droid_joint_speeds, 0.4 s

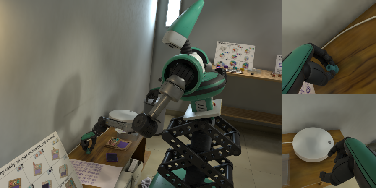R joints -47 44 41 128 -131 34 -131, 391 -417 206, 22 37 -90, 85 -53 -1, 28, tips 15 17 124, 15 77 125, 6 43 74, -10 41 66, -22 39 59. L joints 42 26 -48 78 11 -50 45, 594 151 28, -4 0 -100, -100 1 4, 8, tips 16 -37 123, 24 -60 125, 6 -59 125, -10 -40 59, -21 -40 54. Torso joints 99. Base. Camera -69 1556 831, 25 -93 -27, -95 -29 10

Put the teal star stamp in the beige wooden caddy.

[0.00, 0.00, 0.00, 0.00, 0.00, 0.00, 0.00, 0.71, 0.000, 0.000, 0.000, 0.000, 0.000, 0.000, 0.000, 0.000, 0.000, 0.000, 0.000, 0.000, 0.000, 0.000, 0.000, 0.00, 0.06, 0.03, 0.15, 0.04, -0.12, -0.01, 1.00, -0.001, 0.006, 0.003, 0.000, -0.002, 0.000, 0.000, 0.000, 0.000, 0.000, -0.002, -0.004, -0.001, -0.003, -0.005, 0.000, 0.000, 0.000, 0.000]
